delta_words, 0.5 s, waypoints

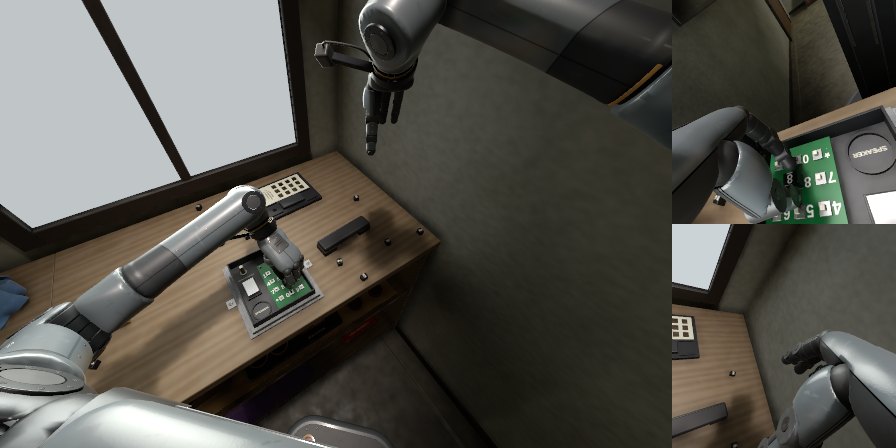R 75 261 473, 0 100 0, 20 0 98, 96, tips 17 -13 122, 29 106 123, 6 107 125, -18 107 121. L -126 590 338, 1 100 -2, -81 2 59, 8, tips 17 -28 124, 25 -62 125, 6 -44 69, -13 -41 62. Base. Head 11 48. Camera 641, 0 75 66, 100 0 0

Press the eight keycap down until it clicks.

L up 13 tipaway 0 open 1t501500500i500499500m500500505r500500505 B500500500
